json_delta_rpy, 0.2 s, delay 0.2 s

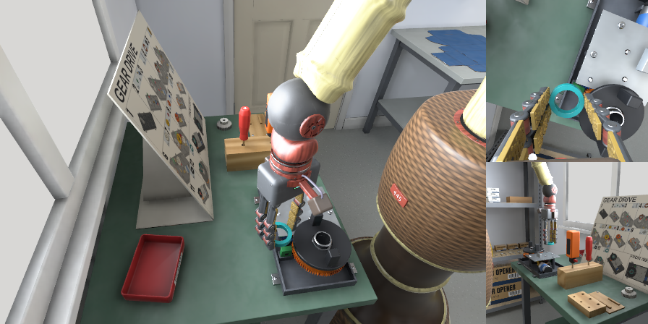R 543 84 124, -1 0 -100, -94 -33 1, 50. Base. Camera 685 394 617, -15 -71 -69, -98 19 2

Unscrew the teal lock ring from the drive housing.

{"arm": {"position": {"x": 39.0, "y": -7.9, "z": -24.8}, "rotation": {"roll": -0.2, "pitch": -0.3, "yaw": 9.7}, "grip": 0.30}}
